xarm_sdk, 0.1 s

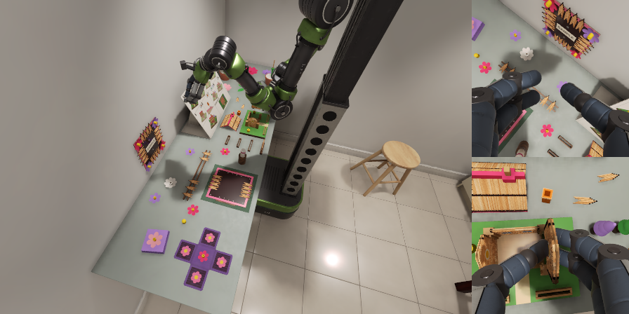R 262 -28 140, 51 -13 -85, 1 -99 16, 0, tips 0 -8 144, 12 9 146, -12 7 147. L 482 399 421, 43 30 -85, 57 -82 0, 20, tips 0 19 145, 12 -18 147, -12 -18 147. Base. Camera 143 1017 935, 13 -60 -79, -96 -27 5
right.set_servo_cartesian([261.6, -28.2, 140.4, 169.3, -30.2, 6.2])
right.set_gripper_position(0)
right.move_thumb(0.0, -7.5, 144.3)
right.move_index(11.5, 9.0, 145.8)
right.move_middle(-11.5, 6.9, 146.7)
left.set_servo_cartesian([481.7, 398.7, 420.7, -179.8, -31.7, 34.7])
left.set_gripper_position(132)
left.move_thumb(0.0, 19.1, 145.5)
left.move_index(11.5, -17.6, 146.8)
left.move_middle(-11.5, -17.6, 146.8)
base.move(0.0, 0.0, 0.0)

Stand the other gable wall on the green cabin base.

right.set_servo_cartesian([261.5, -28.0, 114.9, 169.3, -30.1, 6.3])
right.move_thumb(0.0, 17.6, 129.2)
right.move_index(11.5, -12.2, 134.6)
right.move_middle(-11.5, -18.0, 132.7)
left.set_servo_cartesian([481.8, 398.8, 420.7, -179.9, -31.6, 34.7])
left.set_gripper_position(133)
left.move_thumb(0.0, 19.4, 145.6)
left.move_index(11.5, -17.9, 147.2)
left.move_middle(-11.5, -18.0, 147.2)
